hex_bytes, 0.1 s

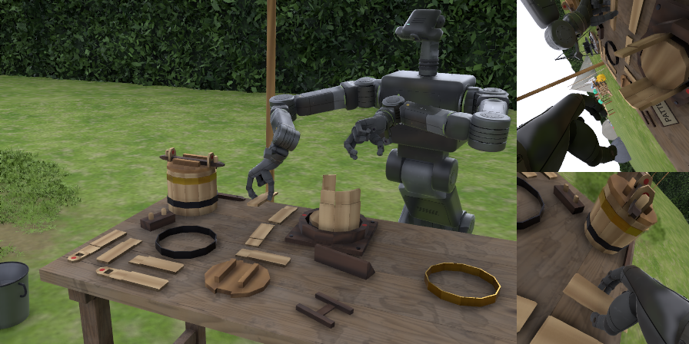R 14 577 1527, 12 99 -6, -88 14 46, 39, tips 15 21 124, 24 74 125, 7 74 125, -10 42 57, -22 42 51. L 313 377 1353, -6 37 -93, 99 -8 -10, 54, tips 15 -12 124, 24 -81 125, 6 -81 125, -10 -40 66, -22 -39 59. Base. Camera 638, 0 31 95, 100 0 0

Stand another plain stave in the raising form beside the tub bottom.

7A47A97CB8E87F1855C0480080080080080080080080080080080080080080080086F7D078F8748557D185D8007C6800800844800800834800800800800800800800800800800
